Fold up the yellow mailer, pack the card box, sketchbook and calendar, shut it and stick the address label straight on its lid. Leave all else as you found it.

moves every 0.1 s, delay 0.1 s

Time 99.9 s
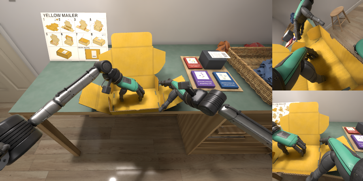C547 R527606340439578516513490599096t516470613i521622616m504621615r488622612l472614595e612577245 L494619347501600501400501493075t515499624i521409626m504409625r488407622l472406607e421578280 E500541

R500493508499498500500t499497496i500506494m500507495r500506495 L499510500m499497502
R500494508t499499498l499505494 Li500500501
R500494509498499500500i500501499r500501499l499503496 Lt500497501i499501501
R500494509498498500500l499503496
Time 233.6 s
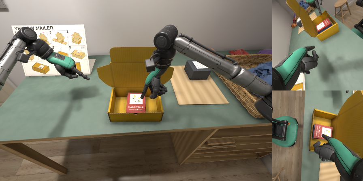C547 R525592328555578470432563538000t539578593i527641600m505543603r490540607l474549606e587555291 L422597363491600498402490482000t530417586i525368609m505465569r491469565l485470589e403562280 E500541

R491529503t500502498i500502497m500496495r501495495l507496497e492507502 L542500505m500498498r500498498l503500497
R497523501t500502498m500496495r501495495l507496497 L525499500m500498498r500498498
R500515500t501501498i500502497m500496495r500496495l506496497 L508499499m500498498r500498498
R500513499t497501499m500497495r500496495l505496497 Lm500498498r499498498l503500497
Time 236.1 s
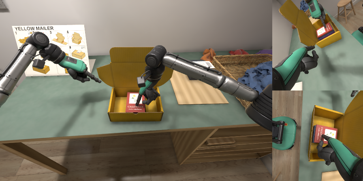C546 R521607330553580471430560539000t530583585i526640601m505532572r492525576l483530590e583559292 L435597356491600499403491477000t530417586i526368609m505460564r490462558l487471580e402569276 E500541

Ri500502497m500501498r499500497 L515501479499495499500
Rm500501498r500501498l505501498 L518501482499494500500
Rm500502499r500501498l505501498 L522500486499492500500
Ri501502497m500502499r500501498 L524500490499491499500
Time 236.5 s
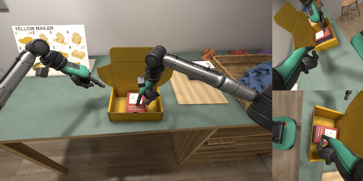C546 R521607330553580471430560539000t530583585i526640602m505534570r492526573l484529589e583559292 L442597345491600498406491467000t530417586i526368609m505460564r490462558l487471580e398574267 E500541

Rm500502499r500501498l505501498 L526500494500490499500
Ri501502497m500501498r500501498 L527499498500489500500
Rm500501498r500501497l504501498 L526499503500488500500
Rm500501498l504501498 L525500509500487499500
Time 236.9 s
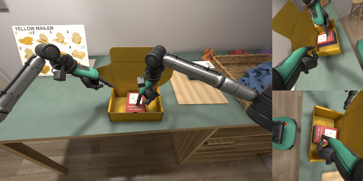C546 R521607330553580471430560539000t530583585i526639602m505536568r492528571l484529587e583559292 L454597343492600496412491453000t530417586i526368609m505460564r490462558l487471580e399576266 E500541

Rm500502499r499501497l504501498 L521501516500488499500
Rm500502499l504501498 L517501521500490500500
Rm500502499r499501498l504501498 L510501517500493500500
Rm500501498r500501498l504501498 L504501508l502499498
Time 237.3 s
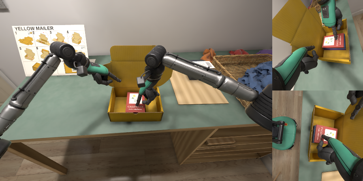C546 R521607330553580471430560539000t530583585i526639602m505538566r491530568l485529586e583559292 L462597349493600495421491439000t530417586i526368609m505460564r490462558l487471580e405578271 E500541

Rm500501498r500501498l504501497
Rm500501498r500501498 Li498496497
Rm500501499r500501498l504501497 Li497496497
Rr499501498 L493501492500503500500i496496497
Rr499501498l504500497 L484501478500508500500i496497497
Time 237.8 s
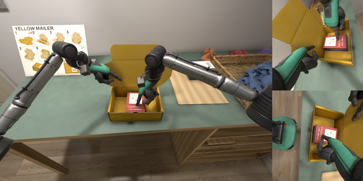C546 R521607330553580471430560539000t530583585i526639602m505540564r491531566l485529583e583559292 L463597350493600495422491438000t530417586i526367609m505460564r490462558l487470580e406578272 E500541

Rr499501498 L473501477500513500500i500497497
Rr500501498l504501497 L466501486499515500500i502497497
Ri499503497r500501498 L462501498499514500500i503497497
Rr500501498 L461501508499511500500i502497497
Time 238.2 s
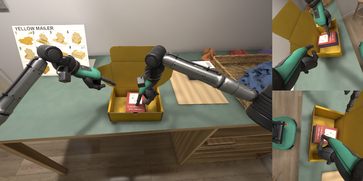C546 R521607330553580471430560539000t530583585i526640602m505540564r491533563l485529581e583559292 L453597342492600497413492452000t530417586i524363605m505460564r490462558l487470580e398577265 E500541

R502501500r499501498l504501497 L472500509499506501500i502497497
R501494500i500502497r499501498 L488500505i501497497
R500488500i501502497r499501498l504501497 Li501497497
R500483499r500501498l504501497 L500500499500500500500i500497497
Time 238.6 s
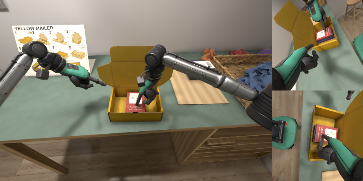C547 R521606330554578470431562538000t530583585i526642599m505540564r491535561l485529579e583558292 L441597344492600497408491461000t530417586i526359601m505460564r490462558l487470580e396574264 E500541

R510473498501498501500i501502497r500501498 L503497491499499503500i500497497
R523463498503495505500r500501498l504501497 L505493481497498507500i500497497
R537467500504493508500 L507490475495497509500i501497497
R547479502504492510500i500502497l504501497 L508489473495496510500i501498497
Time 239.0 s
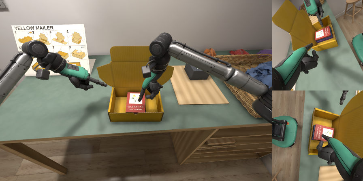C547 R526595329553580473429560537000t530583585i527640601m505540564r491537559l486529577e588554291 L442596340487599495409486460000t530417586i526356597m505460564r490462558l487470580e395573263 E500541

R552492505504492511500 L509490475495496510500
R553501506504492512500r499500500e543495463 L510491477495496510500i500501501
R553505506504493512500i500502497l503501497 L513491481495497510500
R553505506504493512500 L518492485495497510500e509494517
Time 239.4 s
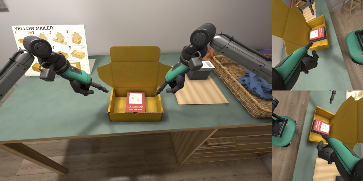C546 R543590332544588483418547532000t530583585i526640601m505540564r491538559l486529576e606552278 L444592330475596487414472457000t530417586i527354594m505460564r490462558l487470580e393571264 E500541

R553507508504492512500 L525494492494497509500e512489524
R553507511504492512500i500502497l504501497 L529496498494498509500e515484529
R545508522503494511500 L532497502495499509500e519482531
R532509536503495509500 L533498504495499508500e522481531
